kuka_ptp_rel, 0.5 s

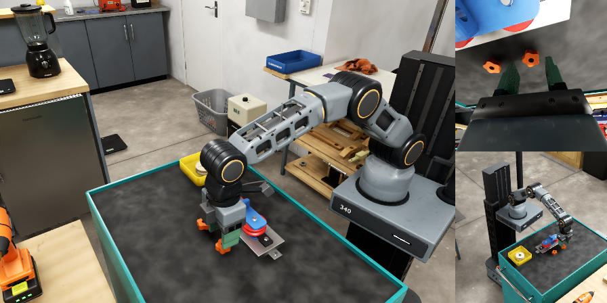R joints 13 44 62 0 73 -1, 623 -130 57, 1 0 -100, 22 98 1, 48. Torso joints 503. Base. Camera 975 249 598, -59 -61 -54, -72 69 0

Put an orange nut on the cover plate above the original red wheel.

PTP_REL {A1 -0.03, A2 1.55, A3 2.97, A4 -0.23, A5 -4.90, A6 0.08}
GRIP(7.8)
